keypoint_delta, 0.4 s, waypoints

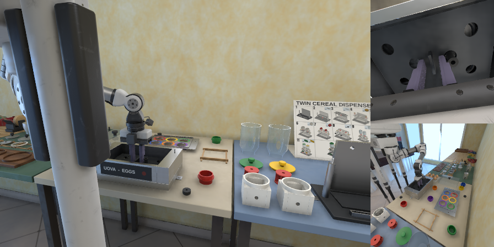R -184 311 690, 0 100 0, 97 0 -24, 26. Base. Camera 370, 0 23 97, 100 -1 0

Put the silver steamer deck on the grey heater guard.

R502455509502501503500500496 B500500500
